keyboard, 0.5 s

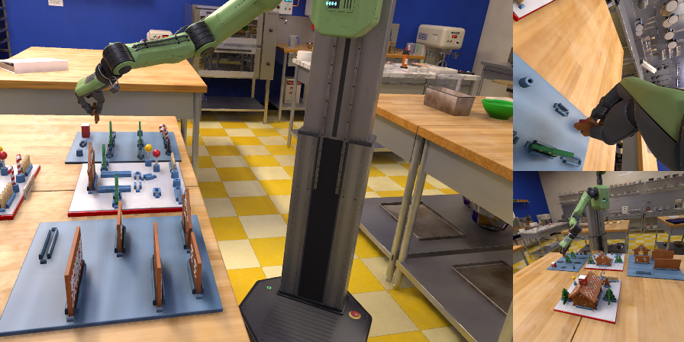R -474 345 1305, -1 84 54, -100 1 -4, 1, tips 15 38 124, 25 53 126, 6 55 125, -10 41 57. Base. Camera 471, 3 36 93, 100 -8 0

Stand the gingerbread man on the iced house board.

> d80 r23 w16 i3 e16 j3 x1 index -1 -1 -1
